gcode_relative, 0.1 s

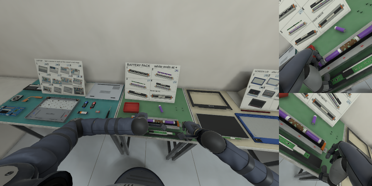R 385 -231 45, 0 0 -100, 100 1 0, 11, tips 18 29 107, 17 66 108, 6 43 74, -9 40 66, -21 39 59. L 411 15 46, 0 0 -100, -100 -2 0, 15, tips 18 -25 107, 17 -68 108, 6 -43 74, -10 -40 66, -21 -39 60. Base. Camera 131 8 612, 70 9 -71, 12 -99 0

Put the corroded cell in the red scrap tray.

T1 G91 G1 X-0.2 Y-8.5 Z-2.8
T2 G91 G1 X8.6 Y-18.9 Z-0.2
